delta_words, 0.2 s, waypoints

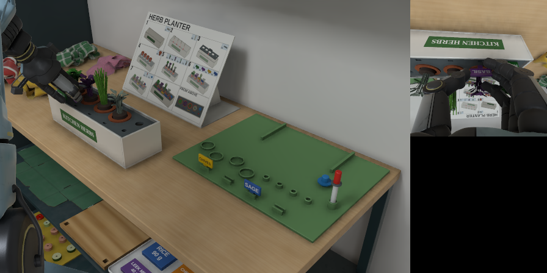R -395 519 1116, 36 82 45, -73 -6 68, 44, tips 0 -29 175, 30 19 175, 0 39 179, -30 19 176. Base. Camera 662, 0 51 86, 100 0 0

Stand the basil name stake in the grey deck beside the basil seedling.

R right 1 down 11 near 1 tipaway 2 ccw 1 tipleft 1 close 14t500512497i500500501m500477494r500500500 B500500500
